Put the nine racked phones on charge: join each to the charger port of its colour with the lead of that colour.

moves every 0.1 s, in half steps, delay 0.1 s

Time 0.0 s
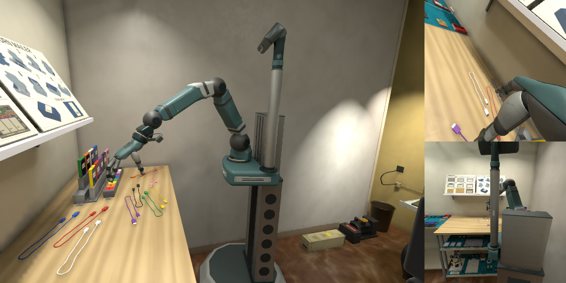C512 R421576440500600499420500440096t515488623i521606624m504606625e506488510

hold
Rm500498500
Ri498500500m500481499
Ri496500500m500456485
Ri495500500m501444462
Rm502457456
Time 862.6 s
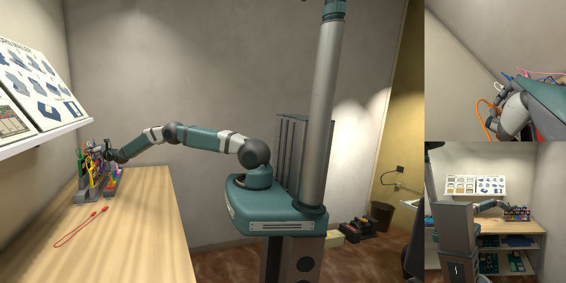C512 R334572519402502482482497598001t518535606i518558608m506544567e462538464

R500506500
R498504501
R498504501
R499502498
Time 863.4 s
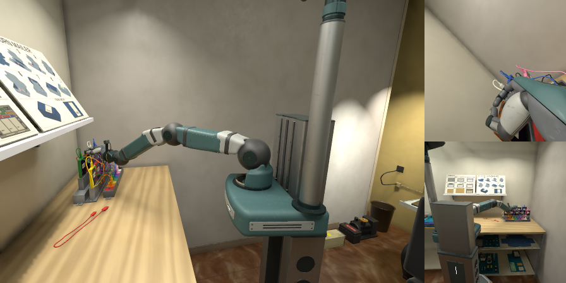C512 R334574519402502482482497598000t518537606i519556607m506544567e462539464

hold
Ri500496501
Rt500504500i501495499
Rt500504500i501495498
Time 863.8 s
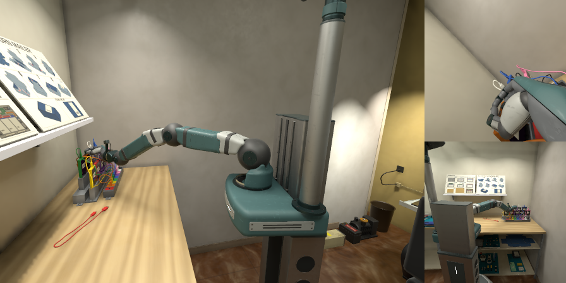C512 R334574519402502482482497598000t517539607i519552609m506543574e462539464

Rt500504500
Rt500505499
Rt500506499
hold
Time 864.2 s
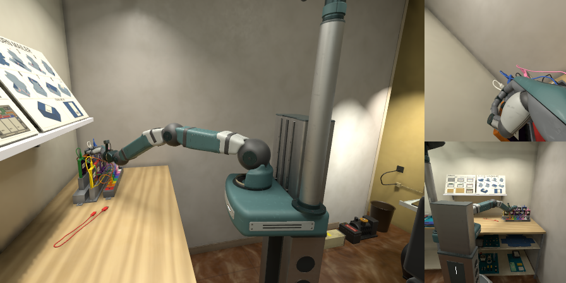C512 R334574519402502482482497598000t517541608i519551609m506544574e462539464

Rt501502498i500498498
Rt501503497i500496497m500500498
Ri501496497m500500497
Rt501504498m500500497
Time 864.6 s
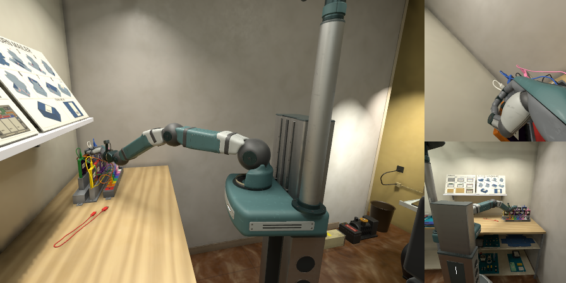C512 R334574519402502482482497598000t517541607i519552608m506544573e462539464

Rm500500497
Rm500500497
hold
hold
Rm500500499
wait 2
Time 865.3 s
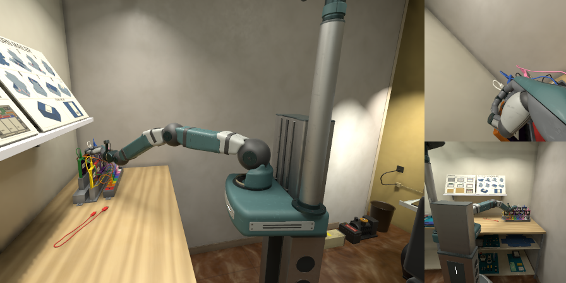C512 R334574519402502482482497598000t517542607i519552608m507544568e462539464

R513492500500500494500t501501499i500498499m500500501
R530484501501502483500t501500499i500499499m500500503
R543480497501502477500t500488500i498512500m500500505
R545486490503500476500t500486499i498516499m500500505
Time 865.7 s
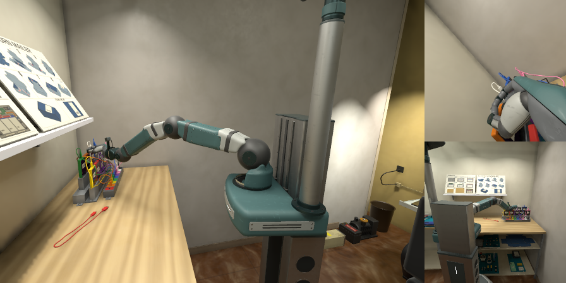C512 R338572519402510483483498598000t518540607i519552608m507544570e463532464

R543494482504498478500t499486501m500500502
R540500475502498479500m500500502
R538502473502498480500t500497500
R534504475503496482500t500499499
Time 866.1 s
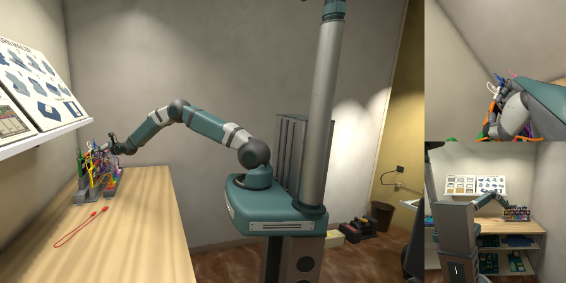C512 R348571515405526483482499598015t517526607i517568607m507544574e468515462

R522504483503498489500
R508502493
R501500497499500498500
hold
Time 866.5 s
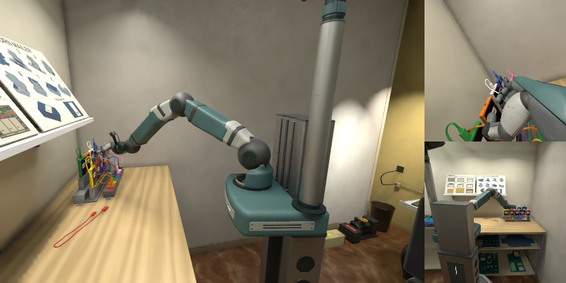C512 R352572512407533482481499598015t517526606i517568607m507544575e471508461

hold
hold
R488510495500498500500t500502500i500498500
R479518488m500500499
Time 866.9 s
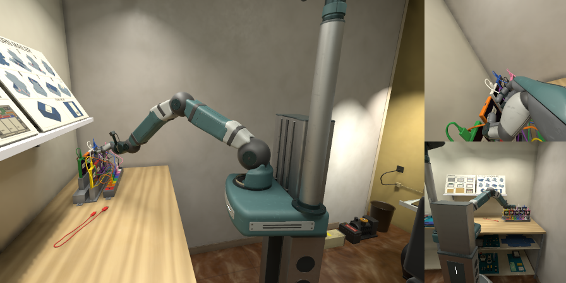C512 R352572512407533482481500598015t517526606i517568607m507544575e471508460

R477520486500496500500t501505499i501495499m500500497
R479520488t500501500i500499500m499500500
R484518488t501504498i501496498m500500499
R487520492500498500500t500499500i500499500m500500501
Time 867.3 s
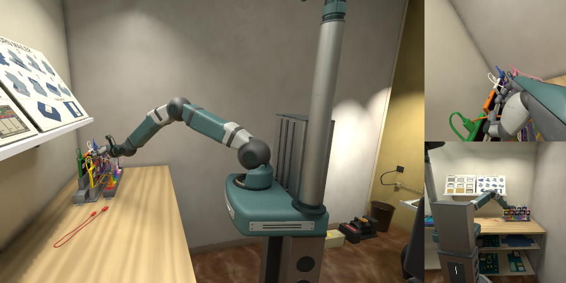C512 R347577509408533479478500598010t517529606i518565607m506543573e468514460

R490518495t500503499i500495499m500500499
R494518495t500500501i500500501m500500501
R497510497t500505499i500496499m500500499
Rt500500501i500502501m500500501
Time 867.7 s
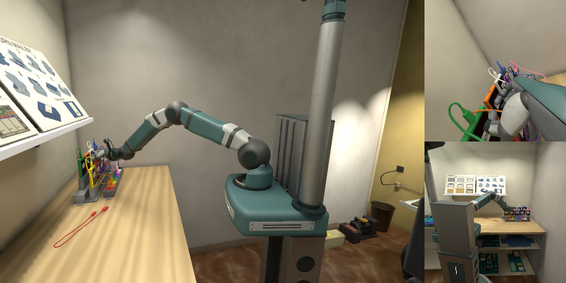C512 R345581508408533479477500597007t518531605i518562607m506543573e467516460

Rt500499501m500500501
hold
hold
hold
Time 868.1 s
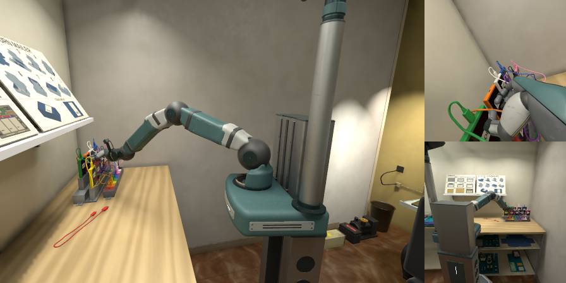C512 R345581508408533479477500597008t518531606i518564607m506543574e466517460

hold
hold
hold
R496498499508496491500
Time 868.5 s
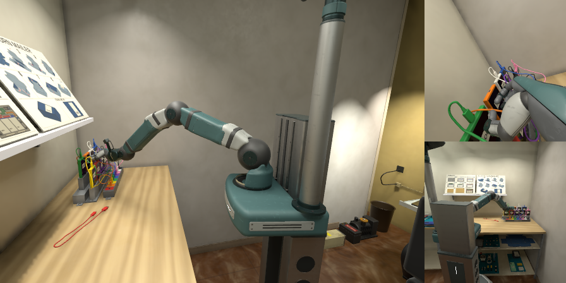C512 R345581508408533479477500597008t518530606i518564607m506543574e466517460

R492498496513494481500
R492496494514492479500
R492494494513492481500
R496496495508494487500
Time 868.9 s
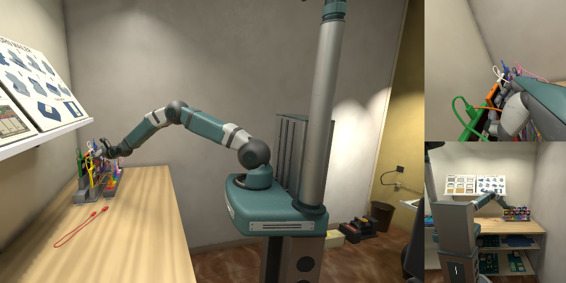C512 R344581507414546478473494596008t518530606i518564607m506543574e467516460

R499498498503498495500
R500500500
hold
hold
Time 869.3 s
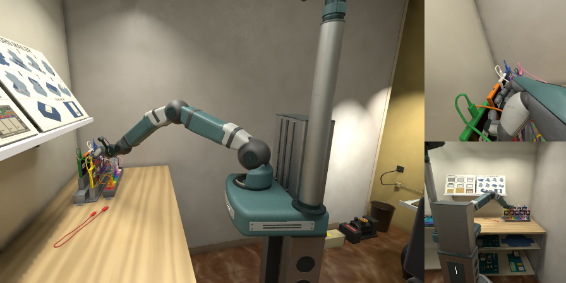C512 R344581507416550478471493595008t518530606i518564607m506543574e467515459

R500502500t500505500i500496500
R501502502
Ri500495500
Ri500495500
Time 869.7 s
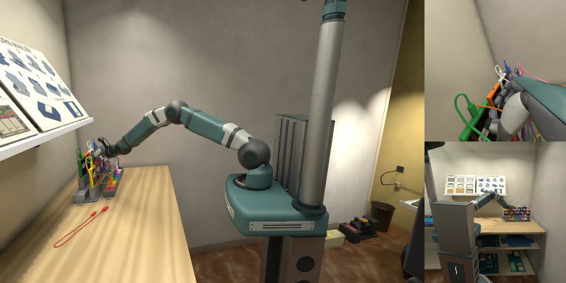C512 R344581507416550478471493595002t518535606i518560608m506543574e467516459

R502500499t500501500i501495500
Rt500501500i501495500
R500500500t500497500i501495500
Rt500496500i500495500
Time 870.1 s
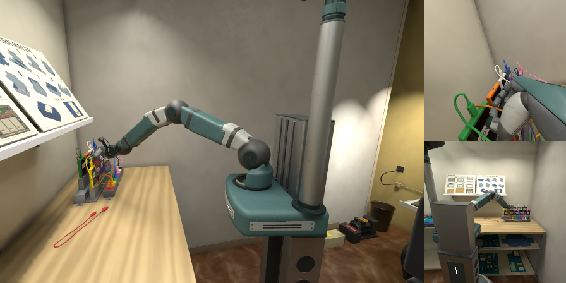C512 R344581507416550478471493595000t518536606i519555608m506543574e467515459

Ri500495500
Ri500496499
Rt500501500i500499500
Rt500505498i500498498m500500499
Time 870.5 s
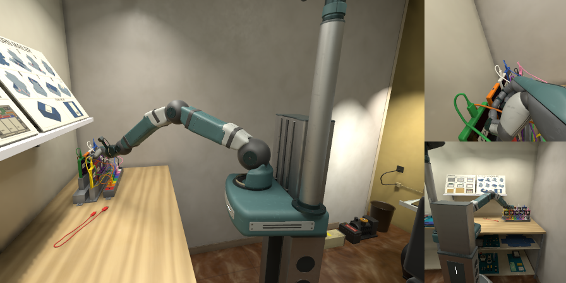C512 R344581507416550478471493595000t518532606i519550608m506543574e467516459

Rt501507497i501496497m500500497
Rt501508497i502494496
Rt501507497i502494496m500500497
Ri500494496m500500497
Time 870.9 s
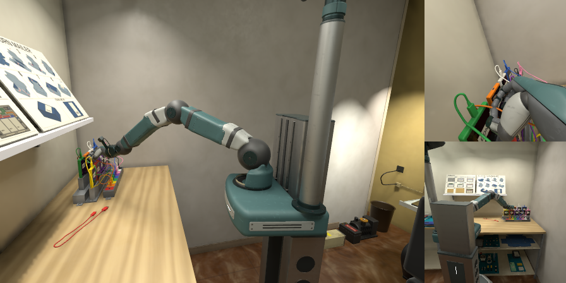C512 R344581507416550478471493595000t518536605i522549607m506543571e467515459

Rt501507497m500500497
Rm500500497
Ri501493496m500500497
Rm500500497
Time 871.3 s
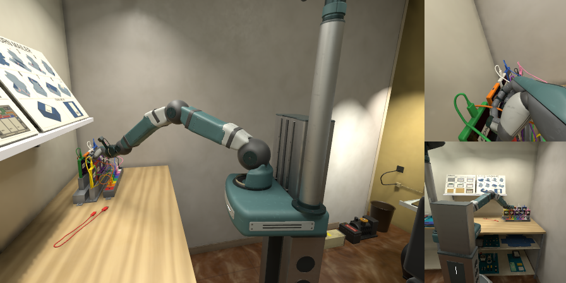C512 R344581507416550478471493595000t518536605i520549607m507544568e467515459

Rm500500497
Rm500500497
hold
Rt501505498i501496497m500500501
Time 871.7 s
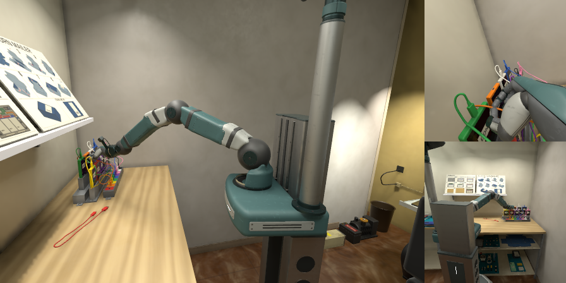C512 R344581507416550478471493595000t518536605i519550607m507544564e467515459

Rt500501499i499504499m500498503
Rt500498501i499510501m500500507
Rt500497501i498511501m500500506
Ri499509501
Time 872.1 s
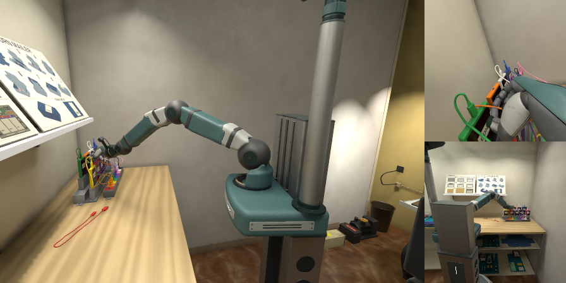C512 R344581507416550478471493595000t517536605i519556607m507543569e467515459

Ri499503500m500500502
Rm500500502
Ri500499500m500500502
R500498500m500500502
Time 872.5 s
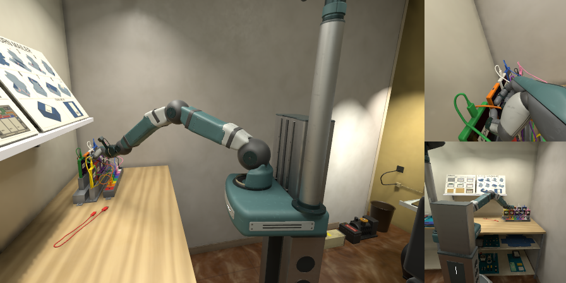C512 R344581507416550478471493595004t517533606i518561608m507543572e467515459

R497496499t500503500i500497500m500501502
R497496499t501505500i501495500
Rt500504500
Ri500495500
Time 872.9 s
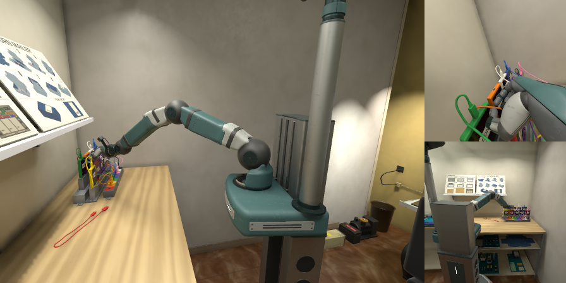C512 R343581507416550478471493595000t518536606i518558608m507544574e467515459

Rt500501500i500495500
Rt500501500i500495500
Rt500502500i501495499
Rt500504500i501495499
